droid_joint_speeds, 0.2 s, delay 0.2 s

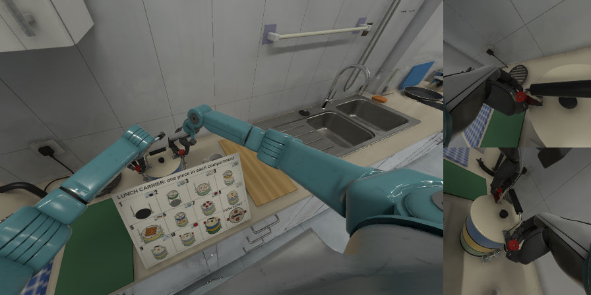R joints 62 15 -56 56 64 -57 -19, 612 -85 186, 0 0 -100, 68 73 0, 26, tips 14 25 124, 24 66 125, 6 66 125. L joints 65 2 -67 57 18 -92 91, 599 94 186, 0 0 -100, -73 -69 0, 25, tips 15 -27 125, 24 -67 126, 6 -67 126. Torso joints 437. Base. Head -26 45. Camera 105 -36 683, 64 -31 -70, -44 -90 0

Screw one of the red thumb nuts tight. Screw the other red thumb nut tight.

[-0.06, 0.04, -0.07, 0.29, -0.50, 0.00, 0.84, 0.78, 0.000, 0.000, 0.000, 0.000, -0.010, -0.003, 0.000, -0.002, -0.005, -0.05, 0.29, -0.04, 0.41, 0.12, 0.28, -0.51, 0.94, 0.006, -0.048, -0.010, -0.004, 0.029, -0.004, 0.000, 0.021, -0.005, 0.000, 0.000, 0.000, 0.00, 0.00, 0.00]
